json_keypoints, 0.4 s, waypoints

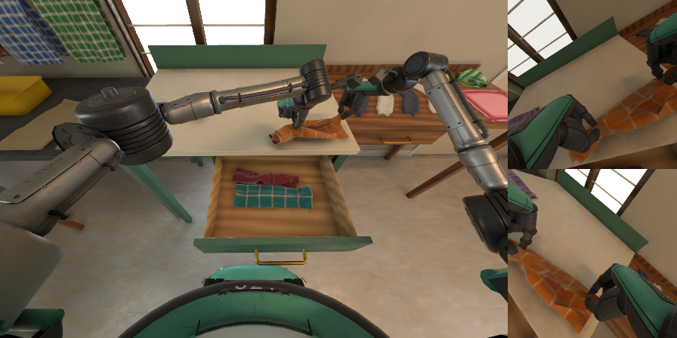R 612 -304 929, -5 11 -99, 94 35 0, 0, tips 16 40 123, 17 53 123, 7 45 63, -10 43 56, -22 42 51. L 561 -135 930, 2 -12 -99, -98 -21 1, 0, tips 16 -39 123, 16 -54 124, 7 -45 62, -10 -43 56, -22 -42 51. Base. Head 0 48. Camera 127 0 1294, 58 0 -82, 0 -100 0
{"right": {"points": [617.7, -317.2, 1047.8, 602.8, -307.4, 928.7, 621.6, -300.4, 928.6], "thumb": [16.0, 40.1, 122.7], "index": [16.7, 53.2, 123.3], "middle": [6.7, 44.8, 63.0], "ring": [-9.8, 43.4, 55.6], "little": [-21.9, 41.7, 50.7]}, "left": {"points": [559.1, -120.2, 1048.7, 551.4, -136.9, 929.7, 571.0, -132.8, 929.6], "thumb": [15.9, -39.3, 122.8], "index": [16.5, -54.5, 123.6], "middle": [6.9, -45.0, 62.5], "ring": [-10.1, -43.4, 55.8], "little": [-21.9, -41.7, 51.1]}, "base": [0.0, 0.0, 0.000], "head": [0.001, 0.839]}

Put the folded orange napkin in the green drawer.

{"right": {"points": [618.1, -316.9, 1037.7, 603.1, -307.2, 918.6, 621.9, -300.2, 918.5], "thumb": [16.1, 48.6, 119.7], "index": [17.7, 45.3, 120.3], "middle": [6.6, 44.9, 63.0], "ring": [-9.9, 43.7, 55.4], "little": [-21.3, 41.2, 51.0]}, "left": {"points": [560.5, -121.8, 1038.8, 554.5, -138.1, 919.7, 574.1, -134.1, 919.8], "thumb": [16.0, -48.1, 119.7], "index": [17.5, -46.4, 120.5], "middle": [6.8, -44.3, 63.2], "ring": [-10.3, -43.7, 55.6], "little": [-21.5, -41.5, 51.6]}, "base": [0.0, -0.1, 0.000]}
